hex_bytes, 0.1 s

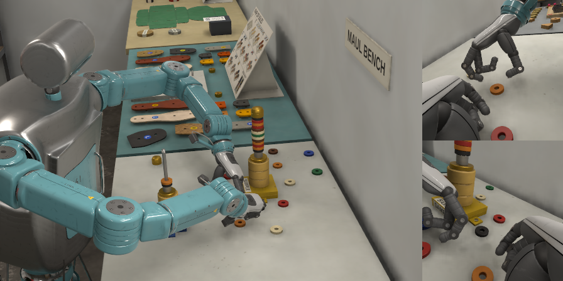R 31 883 1362, -22 87 44, 88 -2 47, 29, tips 16 16 107, 16 78 108, 6 43 74. L -19 884 1459, -33 86 -38, -73 1 68, 31, tips 15 -15 108, 16 -78 109, 7 -44 75. Base. Camera 902, -2 43 90, 100 5 0

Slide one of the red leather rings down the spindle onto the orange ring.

800800800800800800B0E8008008008008008008008008007F9801812800800800B2080B7EE7E580E81C7E6800800800800800800
